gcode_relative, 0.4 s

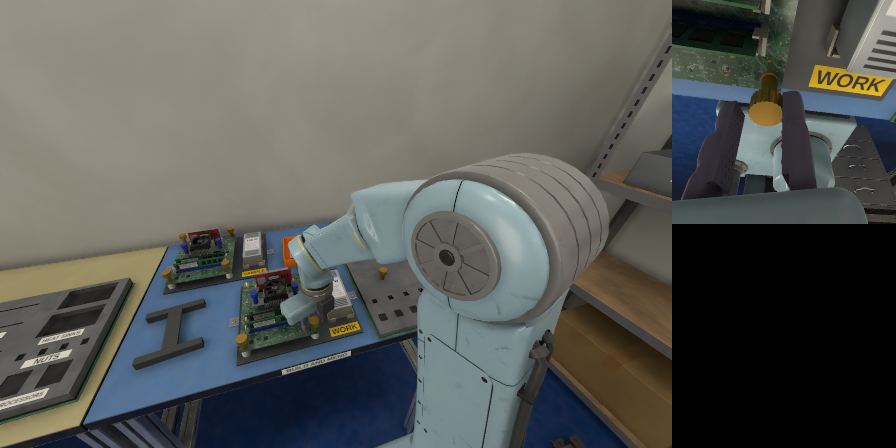R 385 99 47, 0 0 -100, 37 -93 0, 30. Camera 26 160 526, 82 -23 -53, -28 -96 0

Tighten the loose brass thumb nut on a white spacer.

G91 G1 X7.1 Y2.5 Z0.0 A0.0 B0.0 C34.2 S29.7
